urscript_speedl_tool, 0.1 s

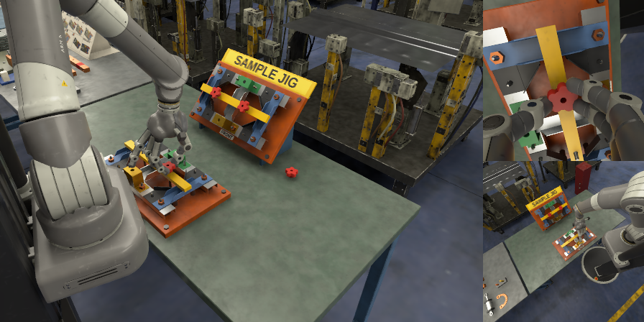R -218 693 916, -13 99 -7, -86 -14 -49, 26, tips 0 -26 175, 30 12 178, 0 23 177, -30 95 176. Base. Camera 812, 1 60 80, 100 -1 0

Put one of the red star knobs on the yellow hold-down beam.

speedl(in_tool([-0.004, 0.000, -0.001, 0.00, -0.03, 0.12]), a=5)
rq_move(236)
set_thumb([0.000, 0.000, 0.000])
set_index([0.000, 0.000, 0.000])
set_middle([0.000, 0.000, 0.000])
set_ring([0.000, 0.000, 0.000])
set_base([0.000, 0.000, 0.00])
